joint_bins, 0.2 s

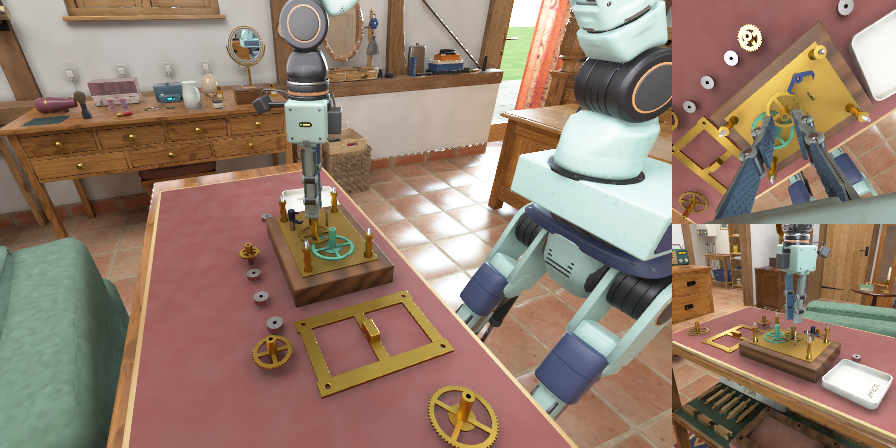R joints 13 32 -5 98 4 50 5, 519 -144 137, 0 0 -100, -40 -92 0, 26. Torso joints 374. Base. Camera 673 398 428, -29 -81 -52, -94 35 -1

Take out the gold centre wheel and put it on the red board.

128 128 128 128 128 128 127 48 128 128 128 128
